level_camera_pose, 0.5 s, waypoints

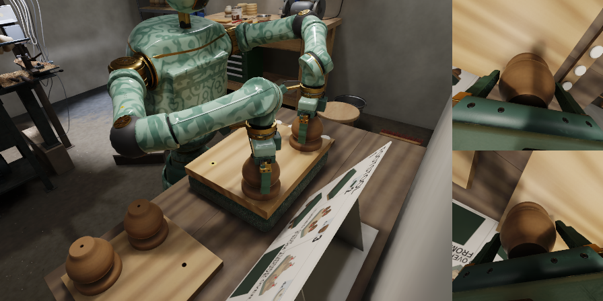R 59 443 510, 1 100 0, -6 0 100, 110. L 223 445 707, -1 100 0, 45 0 89, 110. Base. Camera 568, -4 58 81, 100 7 0
R515611377501600500494500600110 L556611427499600500545500589110 B500500500

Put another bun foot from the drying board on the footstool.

R515606378501600501488500599110 L556608427499600500537500593110
